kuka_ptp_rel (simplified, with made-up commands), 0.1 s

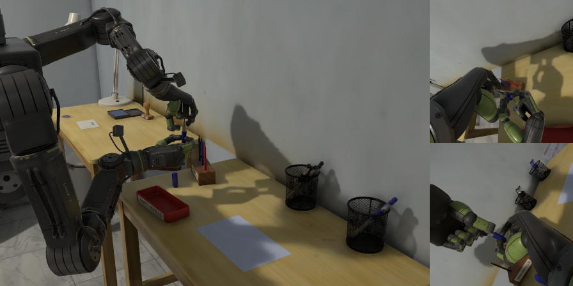R joints 8 9 -55 109 103 63 -7, 467 1 161, 84 52 16, 53 -85 -4, 2, tips 18 33 107, 19 55 109, 6 45 63, -10 43 56, -22 42 51. L joints 106 10 -105 108 66 -95 120, 459 3 187, 5 3 -100, -92 -38 -6, 15, tips 17 -26 107, 18 -67 108, 6 -44 68, -10 -41 59, -22 -41 54. Torso joints 363. Base. Camera -32 -1092 564, 45 83 -33, 88 -48 -2

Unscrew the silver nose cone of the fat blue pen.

R: PTP_REL {A1 0.80, A2 3.56, A3 0.31, A4 1.61, A5 3.44, A6 -4.64, A7 0.91}
R: GRIP(0.0)
L: PTP_REL {A1 -0.26, A2 4.12, A3 0.12, A4 2.29, A5 -2.37, A6 7.14, A7 -9.57}
L: GRIP(12.6)
L: SET_middle({middle_x 0.0, middle_y 0.3, middle_z 1.5})
